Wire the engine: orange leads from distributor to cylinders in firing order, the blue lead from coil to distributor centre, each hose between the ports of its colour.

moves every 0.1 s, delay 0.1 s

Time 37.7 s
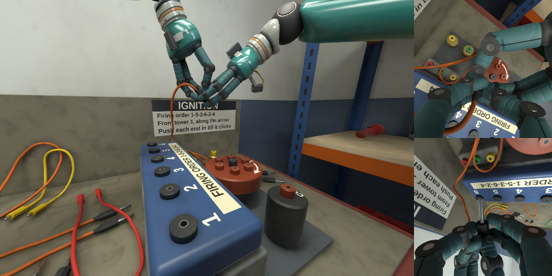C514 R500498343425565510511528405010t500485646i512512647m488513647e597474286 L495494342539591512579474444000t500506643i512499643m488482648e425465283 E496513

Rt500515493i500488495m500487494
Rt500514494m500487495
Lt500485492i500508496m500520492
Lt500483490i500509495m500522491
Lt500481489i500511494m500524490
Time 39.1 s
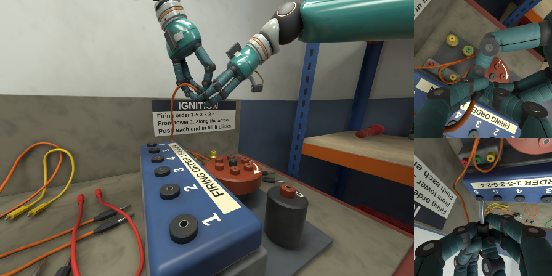C514 R500498343425565510511528405008t500486645i512511646m488512647e597474286 L495494342539591512579474444001t500508643i512499642m488479648e426465283 E496513

Lt500511502i500479505m500497499
R501499499 Li500478505m500502499
Lt500504501i500477505m500505500
Li500476505
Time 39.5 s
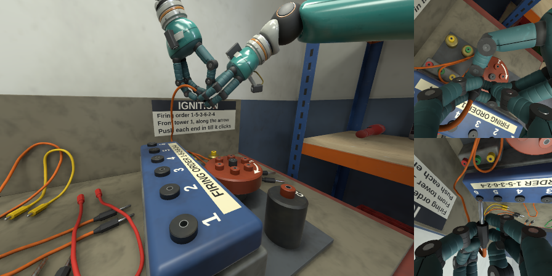C514 R500499343425565510511528405009t500486645i512511646m488512647e597474286 L496494341539591512578474444020t500520645i512490643m488474647e426465283 E496513

Ri500490496m500488495 Li500476505m500505499
Li500476505m500505499
Li500476505m500506499
Li500476505
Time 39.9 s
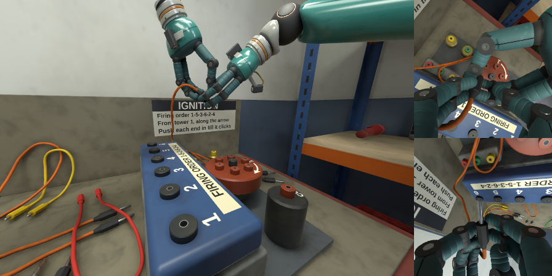C514 R500499343425565510511528405009t500485646i512511646m488512647e597474286 L496494341539591512578474444024t500522645i512483644m488476647e425465283 E496513

Li500498501m500502499
Li500512499m500499500
Li500516498
hold
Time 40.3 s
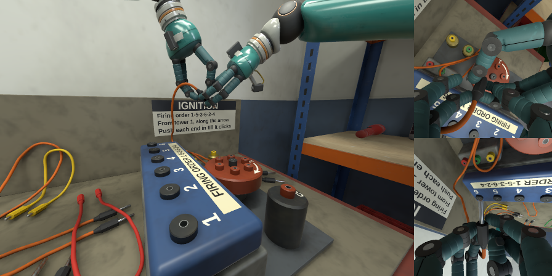C514 R500498343425565510511528405008t500486645i512511646m488512647e597474286 L495494342539592512579474444030t500522645i512467648m488481646e425465283 E496513

Li500507498
Li500507498
L500500500497499497500i500507498
L498500501493496492500i500507499
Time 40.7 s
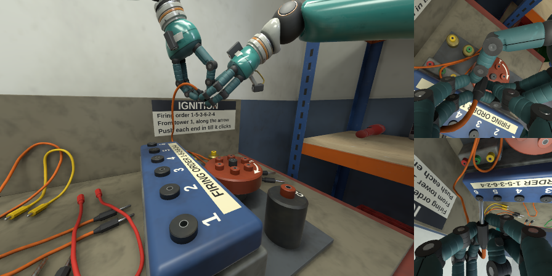C514 R501498343425565510511528405008t500486645i512511646m488512647e597474286 L495494342540591511579472445027t500522645i512476647m488480646e425465283 E496513

L497501501490494488500i500507499
L496502501489494486500i500507499
L496502501489494486500i500506499
L496502501489494486500
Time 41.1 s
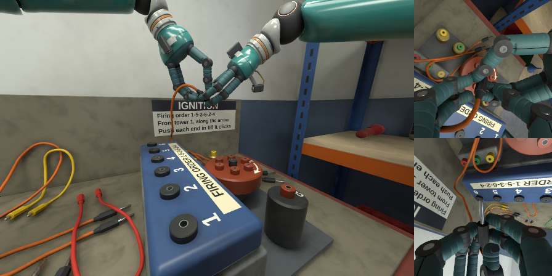C514 R501499343425565510511528405008t500487645i512511646m488512647e597474286 L494494342554584503576452456025t500522645i512479646m488480646e423469283 E496513

L498502501491495489500
Lm500499500
Li500502500
Li500501500
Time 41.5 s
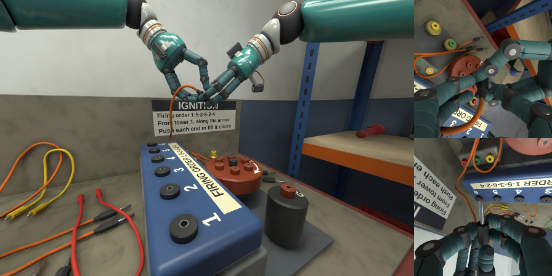C514 R501499343425565510511528405008t500487645i512511646m488512647e597474286 L493495342564577499572440466024t500522645i512482646m488479646e421474282 E496513

hold
L502502499t500495500i500499500m500504500
L503504498
L503504497i500499501m500505500
Lt500495500i500498501m500505500
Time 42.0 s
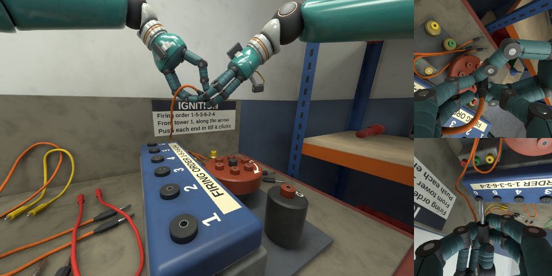C514 R501499343425566510511528405008t500487645i512511646m488512647e597474286 L494495342564577499572440466019t500518645i512481645m488482646e421474282 E496513

Lt500495500m500505500
Lm500499500
Lt500499500i500499501m500502500
L502502500t500493497i500505499m500507498
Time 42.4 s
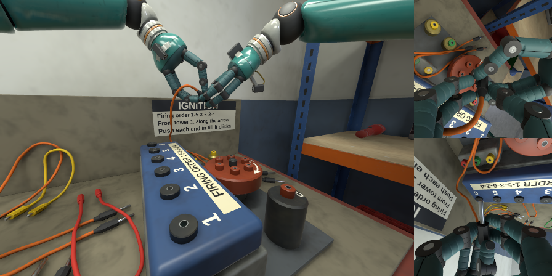C514 R501499343425566510511528405008t500487645i512511646m488513647e597474286 L494495342564577499572440466015t500514646i512480646m488483647e420474282 E496513

Lt500485493i500512497m500514495
Lt500477488i500518494m500520492
Rm500486494 Lt500477487i500518493m500520491
Li500518493m500519492
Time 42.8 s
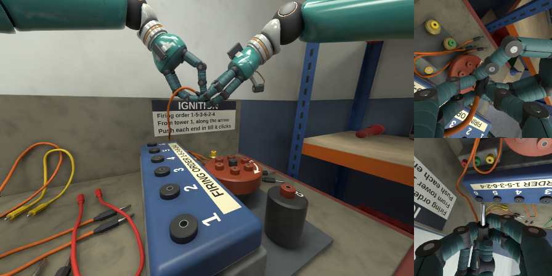C514 R501499343425566510511528405008t500487645i512511646m488513647e597474286 L494495342564577499572440466007t500509643i512483645m488487646e420474282 E496513

Ri500490497 Lt500482490
hold
hold
Rt500507497i500495498m500493497
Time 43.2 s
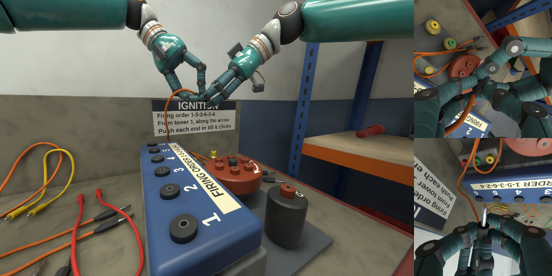C514 R501499343425566510511528405009t500486645i512511647m488513647e597474286 L494495342564577499572440466004t500507642i512485645m488488645e420474282 E496513

Rt500501500i500500499m500500501
Rt500499500i500502500m500502500
Rt500497500i500503500m500503500
Rt500497500i500504500m500503500 Li500516494
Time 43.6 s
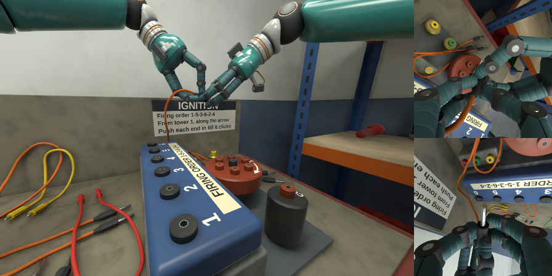C514 R501498343425565510511528405012t500484646i512513647m488515647e597474286 L494495342564577499572440466003t500506642i512485645m488488645e420474282 E496513

Rt500493500i500508500m500507500
Rt500493500m500507500
Rt500493499i500505500m500506499
Rt500495499m500505499
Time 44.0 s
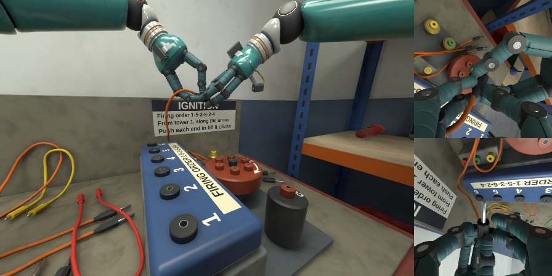C514 R501498343425565510511528405025t500478646i512520647m488520647e597474286 L494496342564577498572440466002t500506642i512485645m488490645e420475282 E496513

Rt500499500
Rt500502500m500502500
Rm500498501
hold
Rm500497500
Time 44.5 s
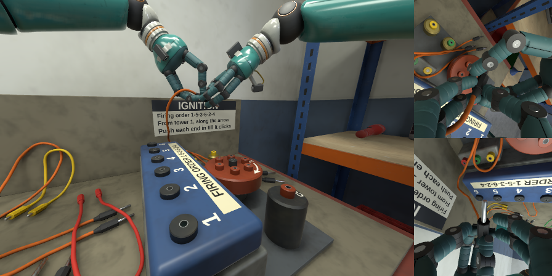C514 R500498343425565510511528405028t500477645i512521647m488524647e597474286 L494496342564577499572440466002t500507642i512485645m488490645e421475282 E496513

R504497500
R511491499t500501500m500498499
R516486498m500498500
R517484497m500499500
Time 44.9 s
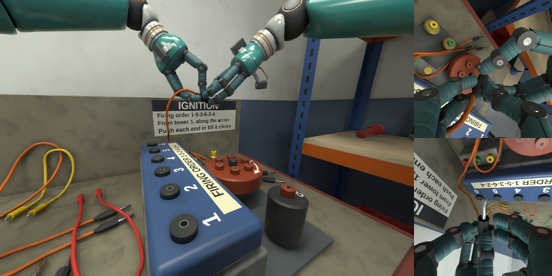C514 R503496343425565510511528405027t500477645i512521647m488521646e599473285 L494496342564577499572440466002t500507642i512485645m488491645e421475282 E496513

R514488498
R506494499
hold
hold
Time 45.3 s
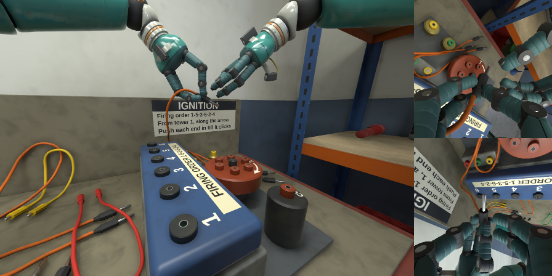C514 R508492342425565510511528405026t500478645i512521647m488521647e602472283 L494496342564577499572440466002t500507642i512485645m488491645e421475282 E496513

hold
R508498500498501499500 L506497494
R517497500495503497500 L511494488501501500500
R530502503489508494500 L515494485508507505500
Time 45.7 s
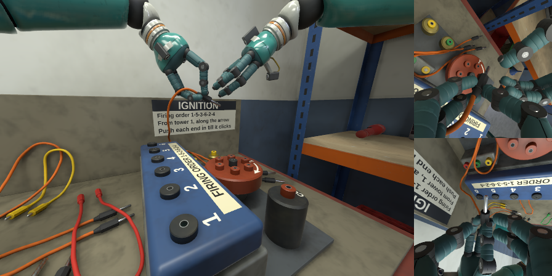C514 R510491342426566510510526404026t500478645i512521647m488521647e602471283 L496495340564577499572440465002t500507642i512485645m488491645e421475282 E496513

R540510506483513491500e507487494 L516496483516514511500
R551515508478518488500e507485494 L517498483522520516500
R557518509475522485500e503487497 L516500485524523519500
R559521510475524484500e499490499 L514502487523525520500
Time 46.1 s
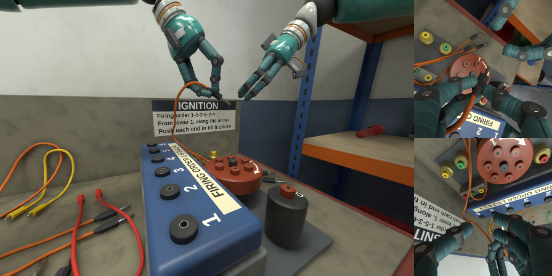C514 R529496344438578505490499400026t500478645i512521647m488521647e605466281 L502494334549587506569465437002t500507642i512485645m488491645e422470282 E496513

R559520511477525483500e496490501 L513501488521527521500
R558521510479527482500e493492503 L512502488519527523500
R557523510481527481500e490496506 L512506488517527524500
R551518509485525482500e489496506 L513503489515528525500
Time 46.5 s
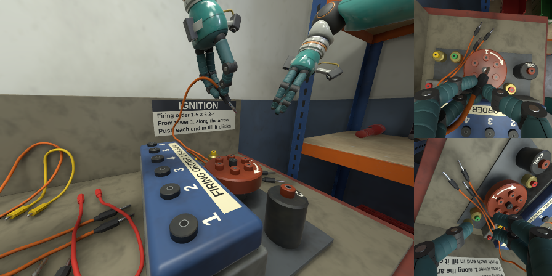C514 R555506348460591496450475417026t500478645i512521647m488521647e604463281 L507495329524595519542507410001t500507642i512485645m488491645e430463283 E496513

R543517507488521484500e488499507 L512508488513528526500
R531511506492515489500 L513509488511528526500
R501502501500500500500 L497499504497494495500
R501502501
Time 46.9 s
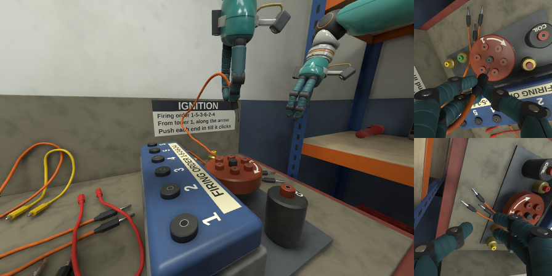C514 R565509350470595493434474429026t500478645i512521647m488521647e601462283 L512498324500596529500529404001t500507642i512485645m488491645e442456283 E496513

R498500500
L501500500
R501500500500500500500
hold
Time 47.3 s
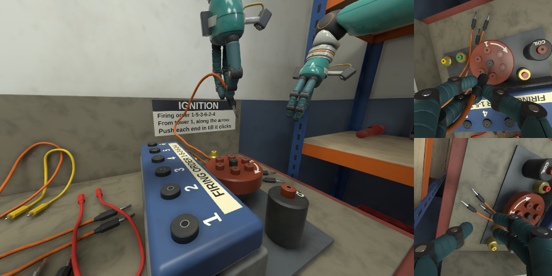C514 R566509350470595492434474430026t500478645i512521647m488521647e602462282 L510496327510596525519523404001t500507642i512485645m488491645e438457284 E496513

hold
hold
hold
hold
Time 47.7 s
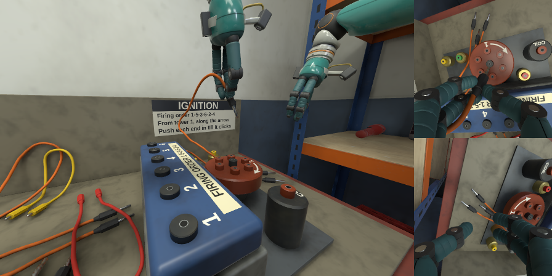C514 R566509350470595492434474430026t500478645i512521647m488521647e602462282 L510496327510596525519522404001t500507642i512485645m488491645e438458284 E496513

hold
hold
R498505496500500498500 L501502498502503503500
R495510491500500496500 L504505496503507506500
